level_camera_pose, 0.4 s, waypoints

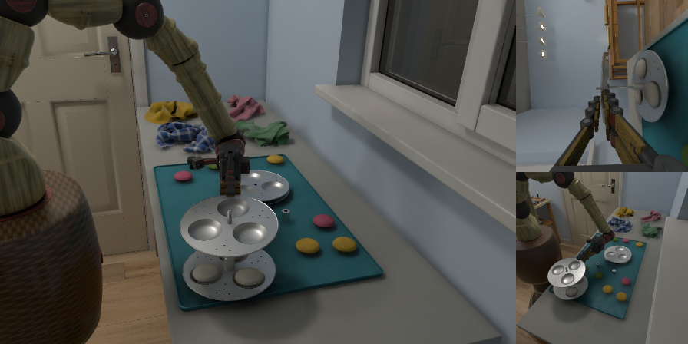R -48 464 856, 6 1 -100, 0 100 1, 6. Base. Camera 617, 1 43 90, 100 -3 0
R488616464506501400500600501006 B500500500

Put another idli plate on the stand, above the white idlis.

R488626464506504400500600504017
